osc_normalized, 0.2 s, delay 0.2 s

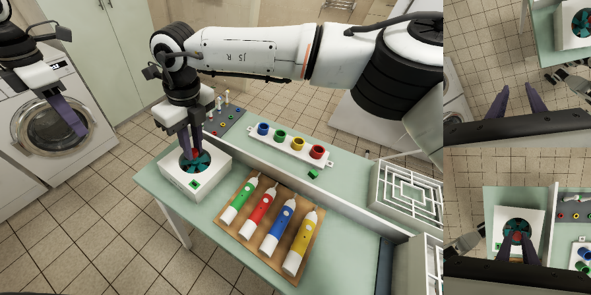R 457 101 948, 0 1 -100, 79 -62 0, 23. L 475 400 1004, 0 0 -100, -59 -81 0, 45. Base. Camera 148 5 1322, 66 4 -75, 7 -100 0

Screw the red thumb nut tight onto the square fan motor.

[0.000, -0.001, -0.024, -0.006, -0.001, 0.000, 0.99, 0.000, 0.000, 0.000, 0.000, 0.000, 0.000, 0.29, 0.000, 0.000, 0.000]
